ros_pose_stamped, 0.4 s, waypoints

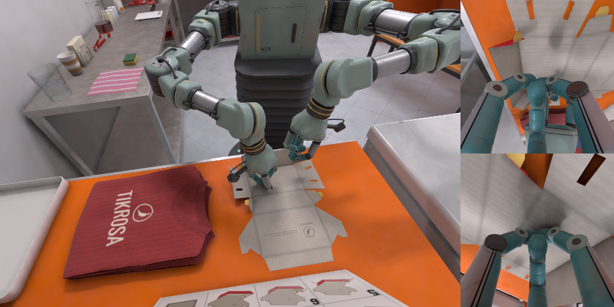R 562 -20 14, 7 27 -96, -96 -23 -13, 6, tips 0 -5 142, 7 4 145, 17 -9 108. L 506 43 79, 12 -29 -95, 71 69 -12, 7, tips 0 4 141, 9 -6 147, 17 10 108. Base. Camera 943 -43 571, -66 -14 -74, -12 99 -8
right_pose: {position: {x: 0.5620, y: -0.0203, z: 0.0143}, orientation: {x: -0.782, y: 0.607, z: 0.056, w: 0.127}}
right_gripper: {position: 0.0055}
right_thumb: {thumb_x: 0.0000, thumb_y: -0.0053, thumb_z: 0.1416}
right_index: {index_x: 0.0065, index_y: 0.0039, index_z: 0.1446}
right_middle: {middle_x: 0.0170, middle_y: -0.0094, middle_z: 0.1083}
left_pose: {position: {x: 0.5061, y: 0.0433, z: 0.0794}, orientation: {x: 0.376, y: 0.913, z: -0.111, w: 0.110}}
left_gripper: {position: 0.0067}
left_thumb: {thumb_x: 0.0000, thumb_y: 0.0040, thumb_z: 0.1415}
left_index: {index_x: 0.0090, index_y: -0.0056, index_z: 0.1470}
left_middle: {middle_x: 0.0169, middle_y: 0.0095, middle_z: 0.1081}
base: {forward: 0.0000, left: 0.0000, turn_left: 0.000}

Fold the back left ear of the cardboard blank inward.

right_pose: {position: {x: 0.5592, y: -0.0200, z: 0.0057}, orientation: {x: -0.782, y: 0.608, z: 0.059, w: 0.123}}
right_gripper: {position: 0.0111}
right_thumb: {thumb_x: 0.0000, thumb_y: -0.0042, thumb_z: 0.1419}
right_index: {index_x: 0.0127, index_y: 0.0110, index_z: 0.1496}
right_middle: {middle_x: 0.0172, middle_y: -0.0093, middle_z: 0.1082}
left_pose: {position: {x: 0.5277, y: 0.0863, z: 0.0781}, orientation: {x: 0.357, y: 0.930, z: -0.002, w: 0.090}}
left_gripper: {position: 0.0054}
left_thumb: {thumb_x: 0.0000, thumb_y: 0.0044, thumb_z: 0.1412}
left_index: {index_x: 0.0080, index_y: -0.0046, index_z: 0.1468}
left_middle: {middle_x: 0.0172, middle_y: 0.0096, middle_z: 0.1080}
base: {forward: 0.0000, left: 0.0001, turn_left: 0.000}
